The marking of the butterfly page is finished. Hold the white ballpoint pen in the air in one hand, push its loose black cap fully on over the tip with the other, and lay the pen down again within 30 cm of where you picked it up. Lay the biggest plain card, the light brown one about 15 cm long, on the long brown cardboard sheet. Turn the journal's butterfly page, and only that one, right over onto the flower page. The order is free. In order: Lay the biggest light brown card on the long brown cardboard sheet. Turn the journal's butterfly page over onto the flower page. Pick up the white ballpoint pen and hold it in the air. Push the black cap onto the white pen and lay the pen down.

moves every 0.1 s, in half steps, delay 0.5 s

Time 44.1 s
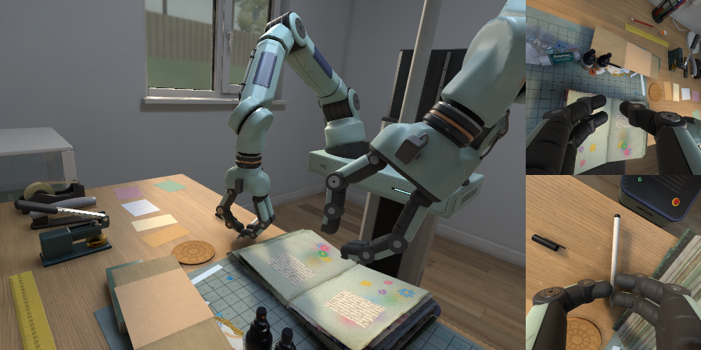C518 R497593418500600500592500460000t500487658i515510660m485510660e516470486 L535551346449586509433454558020t500522676i515479678m485480678e622450399

R504488488515548494500 L480492527506492501500
R502488488515548494500 L479496529506492501500
R499490492515550494500 L479498531506492501500
R504488490515550494500 L479498529506492501500
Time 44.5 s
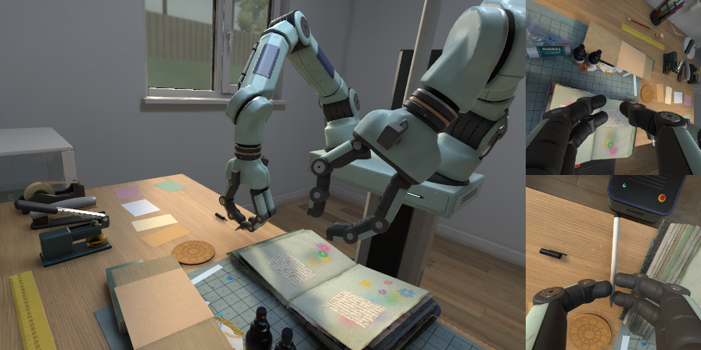C518 R498587417503600506581501441000t500487658i515510660m485510660e519470483 L530548352449585510430452552020t500522676i515479678m485480678e621448403

R502488490517550497500 L481502529506492501500
R504488488517552497500 L481504529506494499500
R502488490515552494500 L481504529506494499500
R502490490515550494500 L481506529506492501500
